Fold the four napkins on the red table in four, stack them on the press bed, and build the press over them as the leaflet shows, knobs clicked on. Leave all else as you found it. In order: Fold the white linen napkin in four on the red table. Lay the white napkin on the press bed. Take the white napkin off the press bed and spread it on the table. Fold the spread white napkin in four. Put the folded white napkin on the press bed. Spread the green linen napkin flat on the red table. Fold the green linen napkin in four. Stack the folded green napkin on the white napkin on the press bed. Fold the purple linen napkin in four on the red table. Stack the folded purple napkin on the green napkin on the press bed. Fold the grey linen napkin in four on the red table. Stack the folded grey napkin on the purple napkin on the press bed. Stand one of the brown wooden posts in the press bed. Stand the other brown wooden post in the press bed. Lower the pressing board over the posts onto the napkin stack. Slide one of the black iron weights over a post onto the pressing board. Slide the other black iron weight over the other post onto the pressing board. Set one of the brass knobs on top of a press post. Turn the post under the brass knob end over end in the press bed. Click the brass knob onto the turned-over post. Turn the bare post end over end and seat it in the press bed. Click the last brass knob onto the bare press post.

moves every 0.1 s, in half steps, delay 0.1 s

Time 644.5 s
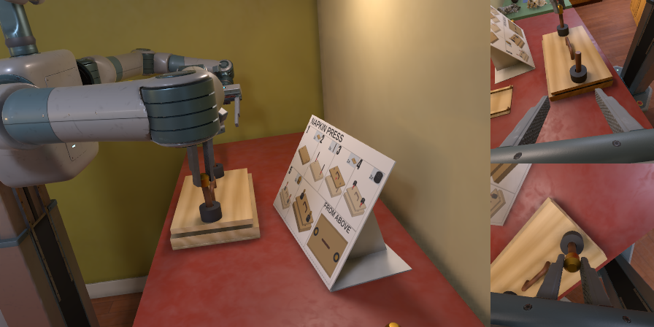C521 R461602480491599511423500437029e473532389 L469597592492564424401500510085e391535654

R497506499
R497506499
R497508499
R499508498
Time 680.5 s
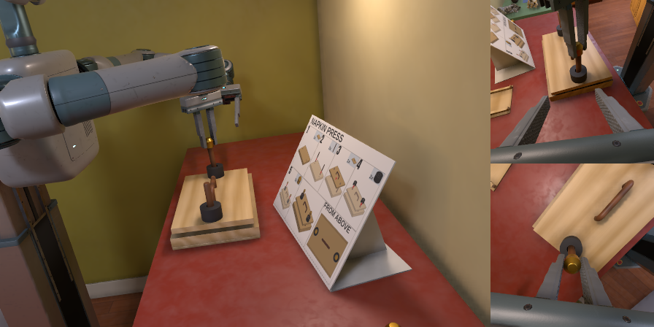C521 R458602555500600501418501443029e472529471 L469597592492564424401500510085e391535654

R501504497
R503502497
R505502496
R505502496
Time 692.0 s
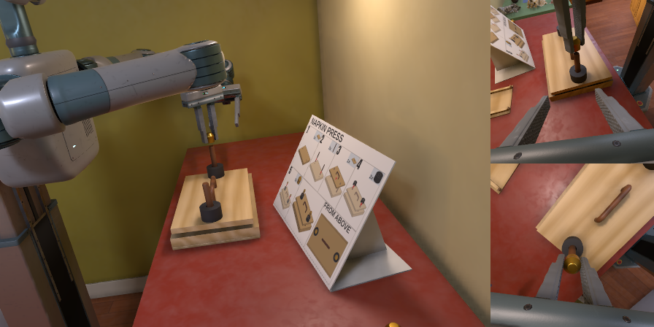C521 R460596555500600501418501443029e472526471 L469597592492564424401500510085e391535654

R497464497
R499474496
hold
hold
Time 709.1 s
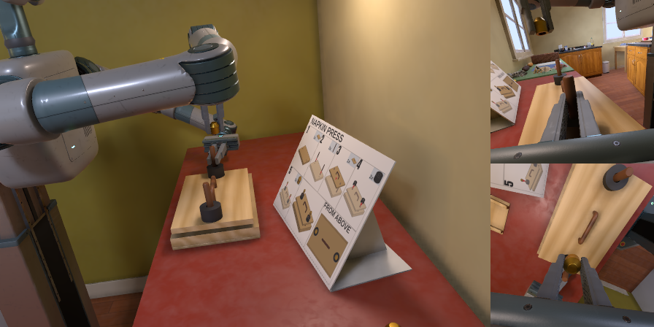C521 R468582528494599516406500466029e481527433 L459614550485508401401500515016e397573644

hold
hold
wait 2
L498496501
L498494501
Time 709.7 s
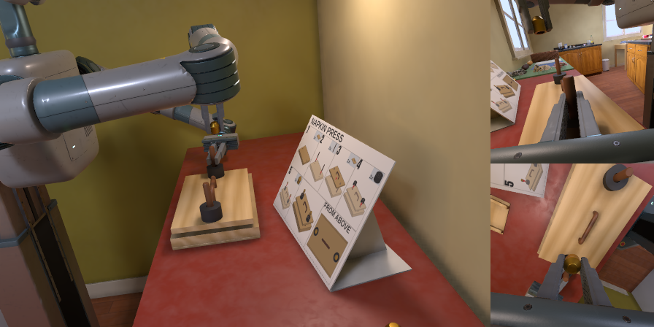C521 R468582528494599516406500466029e481527433 L459614550485510402401500515016e395573645

hold
hold
L500496500
hold
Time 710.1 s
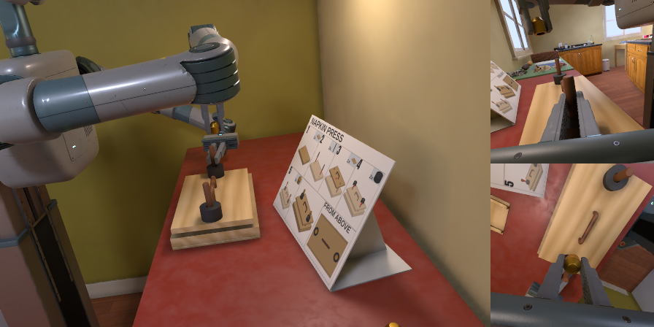C521 R468582528494599516406500466029e481527433 L459614550486510402401500515016e395573645

hold
L498496501
L498494501
L498492501
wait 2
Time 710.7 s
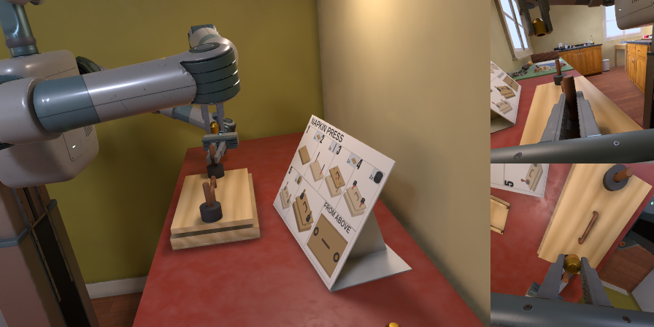C521 R468582528494599516406500466029e481527433 L459613550486510402401500515016e395573645

hold
L500496500
L500494500
L497492499
L497494499
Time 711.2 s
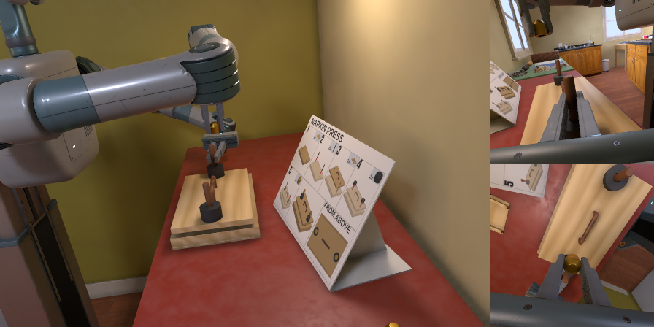C521 R468582528494599516406500466029e481527433 L459612550486510402401500515016e395572645

hold
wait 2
L499492498
L499488498
L499484498
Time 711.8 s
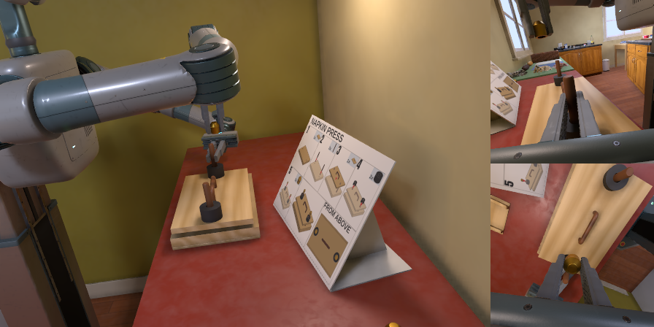C521 R468582528494599516406500466029e481527433 L459611550486510402401500515016e395572645

L497484499
L497484499
L497482499
L499482498
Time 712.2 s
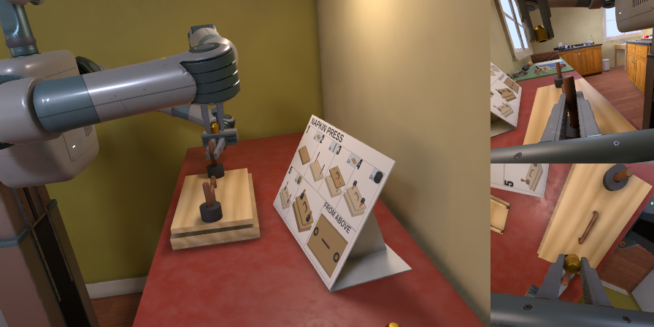C521 R468582528494599516406500466029e481527433 L459609550486510402401500514016e394571646

L499482498
L499482498
L497482499
L497482499
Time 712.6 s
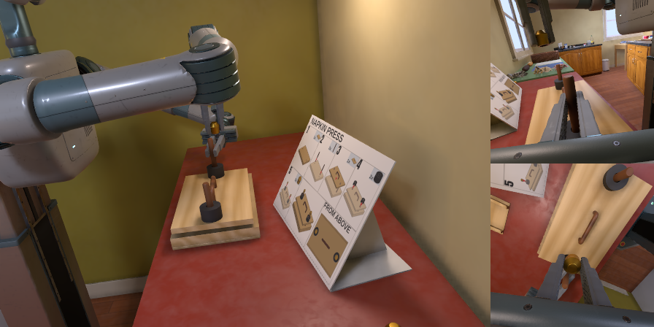C521 R468582528494599516406500466029e481527433 L459606550486511402401500515016e394569646

L497482499
L499484498
L499484498
L499484498
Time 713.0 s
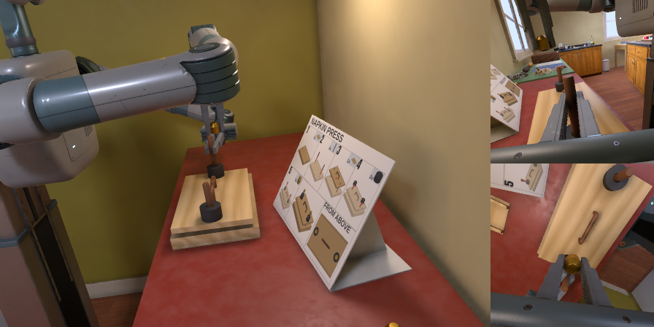C521 R468582528494599516406500466029e481527433 L459604550486511402401500515016e394568647

L497482499
L497482499
L497482499
L497484499
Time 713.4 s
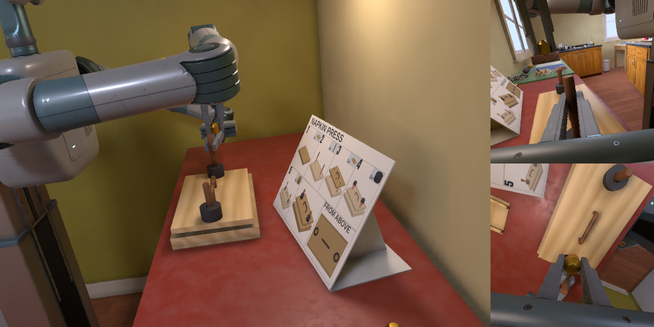C521 R468582528494599516406500466029e481527433 L459601550486511402401500515016e394567647

L499484498
L499484498
L499482498
L497482499
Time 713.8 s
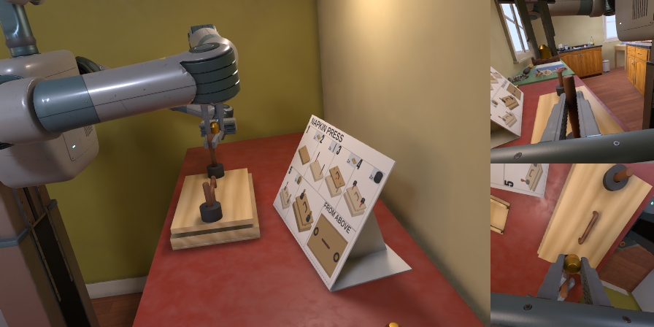C521 R468582528494599516406500466029e481527433 L459599550486510402401500515016e393566648

L497482499
L497482499
L497484499
L497484499
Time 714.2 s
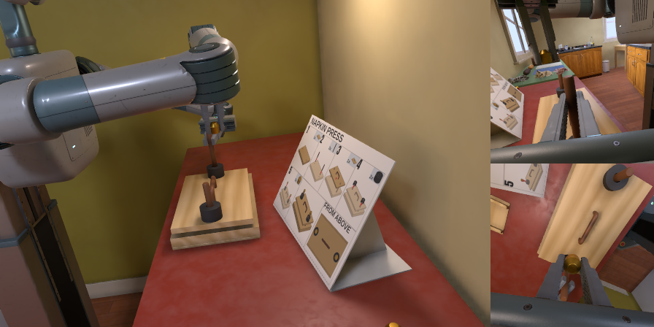C521 R468582528494599516406500466029e481527433 L459596550486511402401500515016e393565648

L499484498
L499482498
L497482499
L497482499
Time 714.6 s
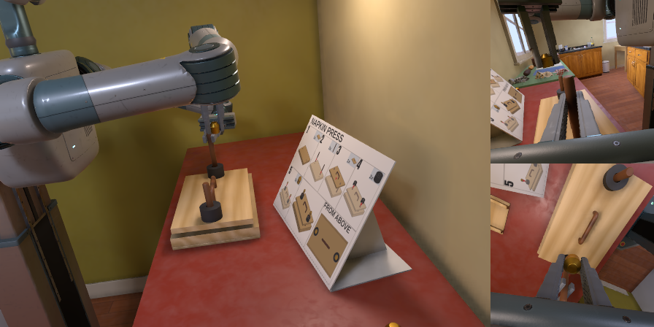C521 R468582528494599516406500466029e481527433 L459594550486511402401500515016e393564649

L497482499
L497482499
L499482498
L499484496
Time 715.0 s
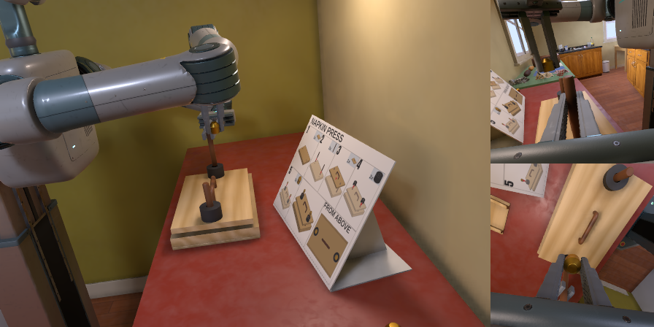C521 R468582528494599516406500466029e481527433 L459591551486511402401500514016e392563649

L499484496
L497484497
L497482499
L497482499
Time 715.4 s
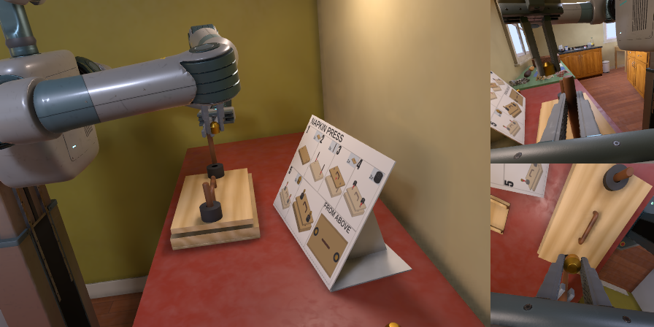C521 R468582528494599516406500466029e481527433 L459589551486511402401500514016e392562649

L497482497
Le504494501
hold
hold
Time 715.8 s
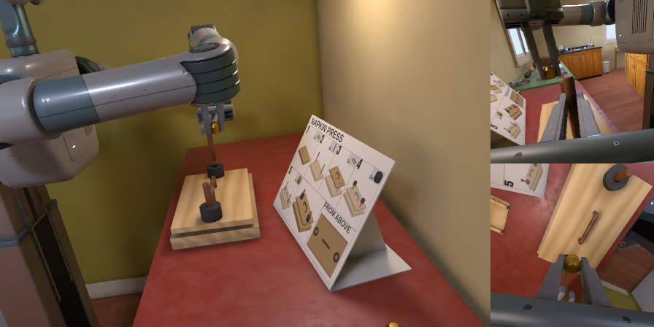C521 R468582528494599516406500466029e481527433 L459587550486511402401500515016e392560650

hold
hold
L499494503501500508500
L499490504503500516500
L499486509505500526500
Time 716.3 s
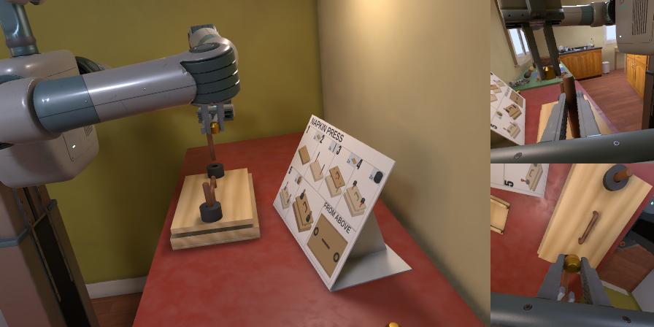C521 R468582528494599516406500466029e481527433 L459587551485511402401497514016e392560650

L498482511505500532500
L498482513504500537500
L498482513505500539500
L499486511505500540500
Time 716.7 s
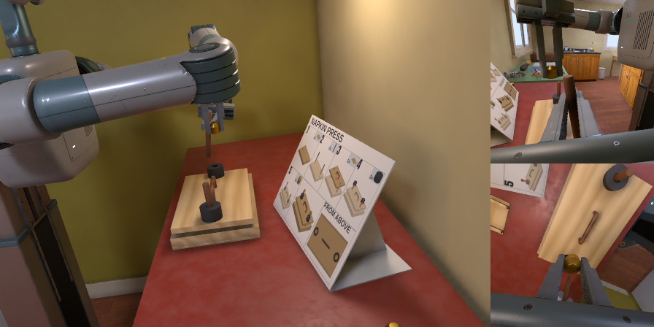C521 R468582528494599516406500466029e481527433 L459584553483510402404477514016e393558650

L499490509505500540500
L499494509505500540500
L497498510505500540500
L497498510507500540500
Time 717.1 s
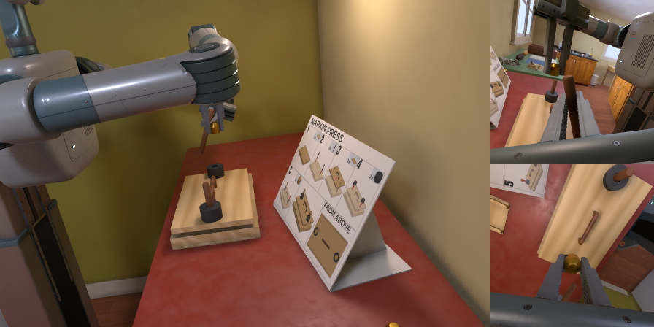C521 R468582528494599516406500466029e481527433 L459583555481509402412455513016e394558650

L499498509507500540500e510496499
L499496509507500540500e514496497
L498496507505500540500e514496497
L498496507505500540500
